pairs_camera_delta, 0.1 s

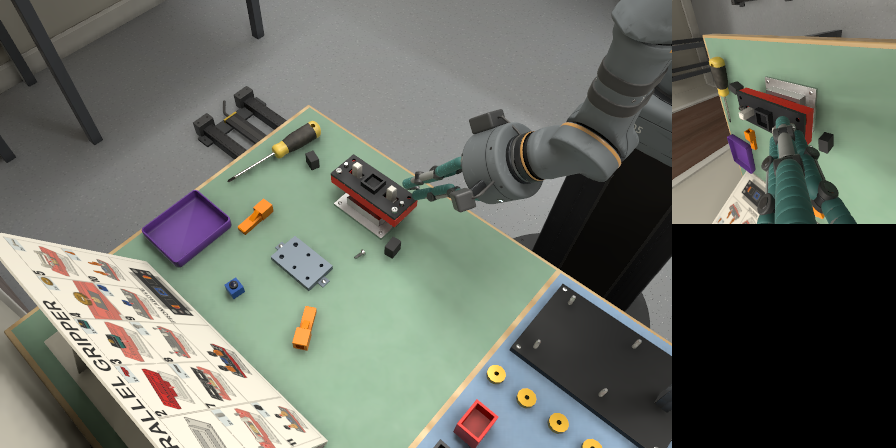R 128 -61 899, -56 11 82, 82 23 53, 14. Base. Camera 809, -3 -57 -82

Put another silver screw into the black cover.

position x=-2 y=-1 z=+1 rotation rx=+5.9 ry=-3.0 rz=-18.2 grip=-3 | base forward=+0 left=+0 turn_left=+0.0
